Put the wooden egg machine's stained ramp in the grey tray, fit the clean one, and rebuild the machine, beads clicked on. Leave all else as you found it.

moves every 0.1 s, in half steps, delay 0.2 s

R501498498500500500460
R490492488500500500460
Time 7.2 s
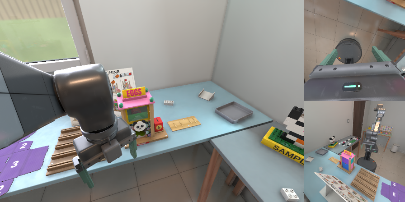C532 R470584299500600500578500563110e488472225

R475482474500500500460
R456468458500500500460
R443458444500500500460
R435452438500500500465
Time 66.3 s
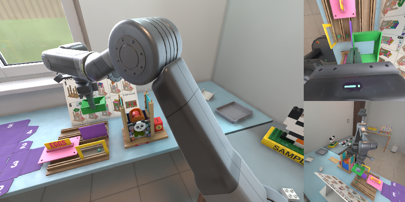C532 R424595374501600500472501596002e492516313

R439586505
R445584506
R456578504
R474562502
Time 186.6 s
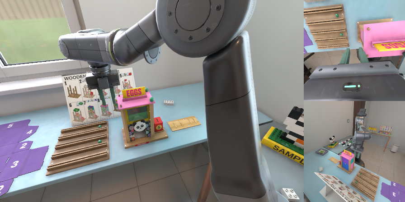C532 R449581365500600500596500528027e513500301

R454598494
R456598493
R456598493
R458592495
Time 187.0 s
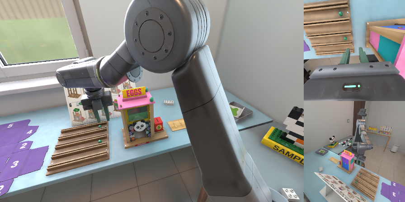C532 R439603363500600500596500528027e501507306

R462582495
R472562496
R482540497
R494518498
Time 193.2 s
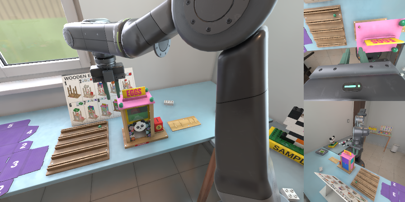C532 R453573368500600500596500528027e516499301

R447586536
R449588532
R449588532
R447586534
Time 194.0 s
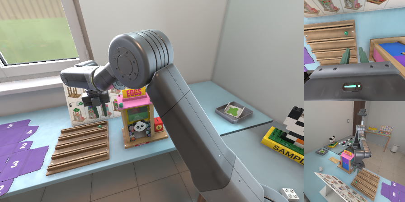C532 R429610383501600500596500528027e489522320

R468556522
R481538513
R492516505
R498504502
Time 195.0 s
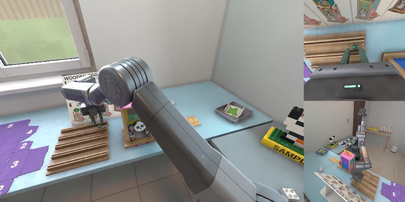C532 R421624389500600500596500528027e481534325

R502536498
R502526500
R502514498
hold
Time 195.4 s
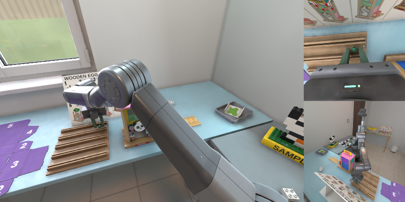C532 R421630389500600500596500528027e480536326

hold
R502496500500500500472
hold
hold
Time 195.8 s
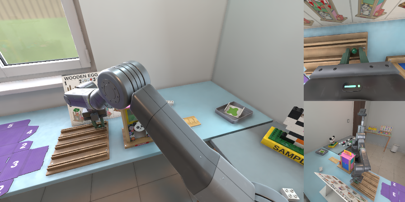C532 R421632389500600500596500528027e480536327

hold
hold
hold
hold
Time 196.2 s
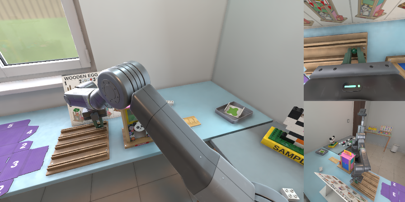C532 R421632389500600500596500528016e480536327

hold
R506474498
R512448497
R527422494
R539410491
R547404490
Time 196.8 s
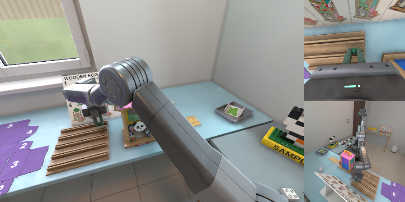C532 R425620388500600500596500528016e483531325

R549404490
R549404490
R549404490
R549404490
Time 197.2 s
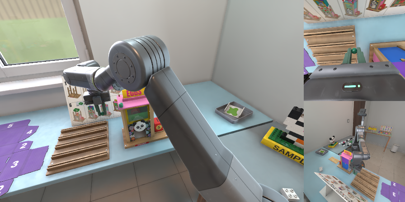C532 R435599386500600500596500528016e494518320

R549404492
R553406492
R557412490
R561430487
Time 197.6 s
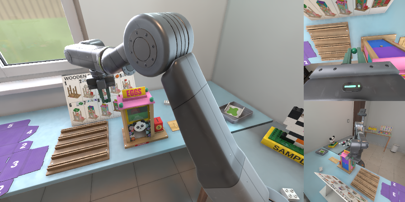C532 R444581385500600500596500528016e504509315

R563454485
R553488490
R535512493
R516520495
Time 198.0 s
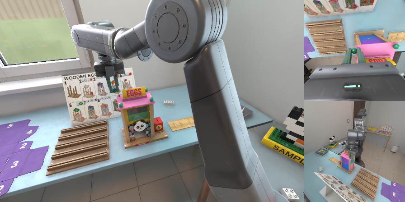C532 R456571382500600500596500528016e513503310

R506516498
R502516500
R502516500
R502510498
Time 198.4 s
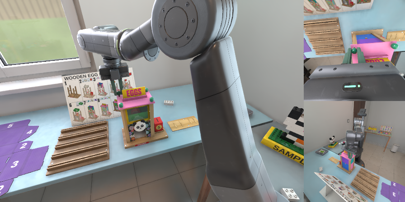C532 R458576382500600500596500528016e514502309

hold
hold
R502500498500500500511
hold
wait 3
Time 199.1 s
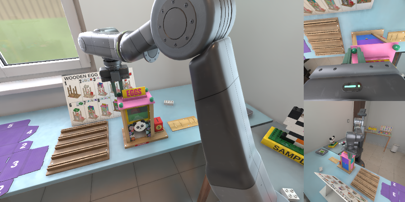C532 R458577382500600500596500528022e514502310

hold
R502498498
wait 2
R502488498
R502478498
R502476498
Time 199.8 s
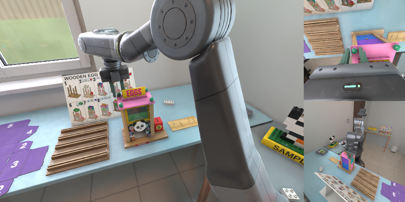C532 R458576382500600500596500528027e514502310

R502480500
R502488500
R502494498
hold
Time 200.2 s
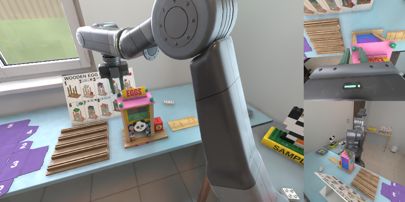C532 R458572382500600500596500528027e514502309

R502498498500500500472
hold
hold
hold
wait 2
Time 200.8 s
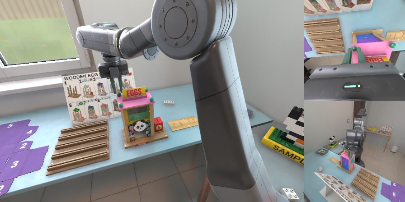C532 R458573382500600500596500528000e514502309

R502502498
R502508498
R502514498
R502518498
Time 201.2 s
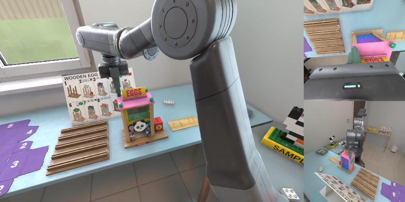C532 R458573382500600500596500528000e514502309

R502524498
R502528498
R502532498498500500500
hold
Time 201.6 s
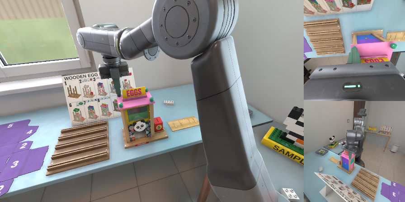C532 R458574382499600501596500528000e514502309

hold
R502512498
R504496498
R516484501
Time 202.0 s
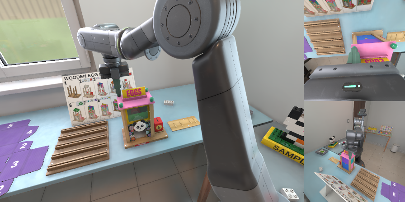C532 R458573382499600501596500528000e514502309

R532476507
R555482512
R577490520
R590494523
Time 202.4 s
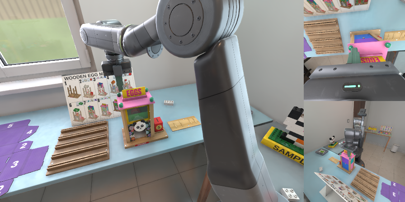C532 R464571384500600500596500528000e517501309

R590496523
R581496520
R567498517
R545508512
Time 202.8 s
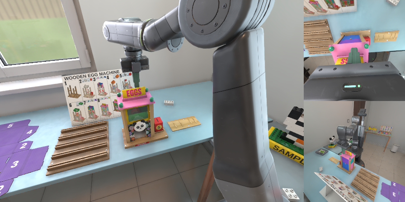C532 R484570390500600500596501528000e526498308

R524518506
R510520501
R504516498
R502516498
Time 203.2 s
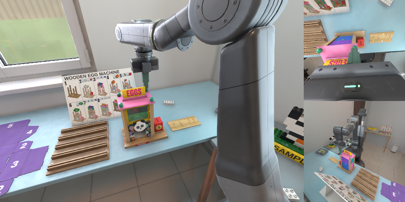C532 R489573391500600500596500528000e528497309

R500520498
R500526498
R500532498
R500532498
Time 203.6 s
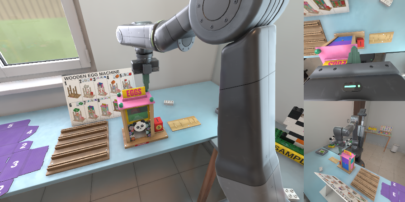C532 R489573391499600501596500528000e528497309

hold
hold
R502512498
R502494496
R509482487
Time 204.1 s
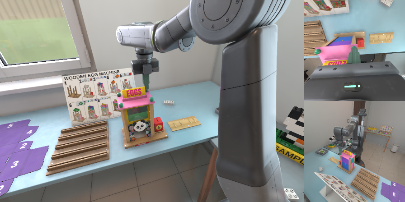C532 R489573391499600501596500528000e528497309

R518476471
R529480444
R532488424
R522494422
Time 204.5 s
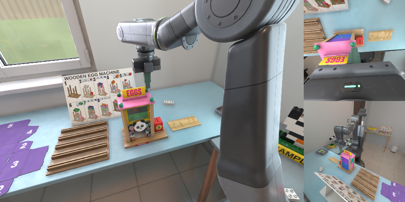C532 R493570383500600500596500528000e532495303

R510500431
R502510452
R500518474
R501520492
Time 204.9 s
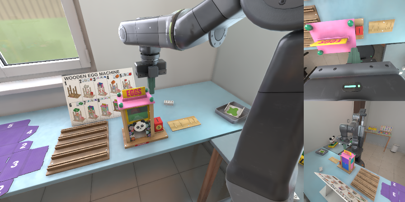C532 R495571370500600500596500528000e539491292

R500518498
R500516500
R502520498
R502526500
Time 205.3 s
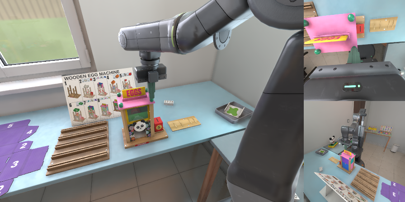C532 R495573370500600500596500528000e538491291

R502530498
R502532498
hold
hold
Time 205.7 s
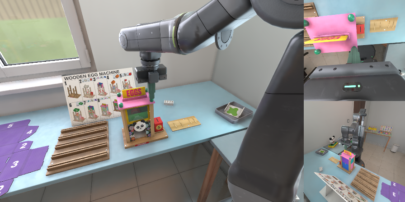C532 R495574370499600502596501528000e539491291

R502512498
R498496498
R488484495
R473476492
R449484484
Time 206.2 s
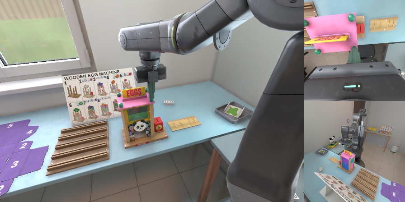C532 R494572369500600500596500528000e538491291

R427492478
R414496473
R412496473
R422498476
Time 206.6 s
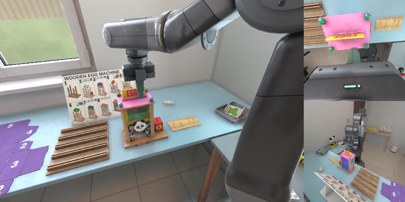C532 R479570365500600500596500528000e533492292

R435500481
R459510487
R481518492
R494520498
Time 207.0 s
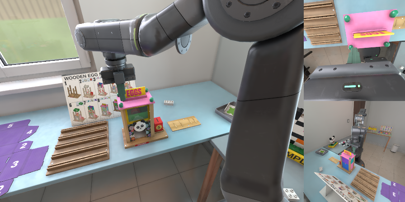C532 R465571361500600500596500528000e526494294

R500516498
R502516500
R502520498
R502526498
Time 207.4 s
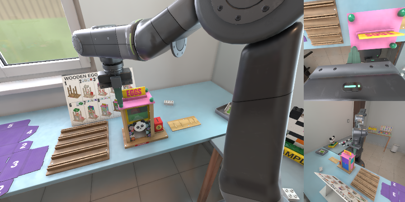C532 R464573361500600501596500528000e526494295

R502530498
R502532498
hold
hold
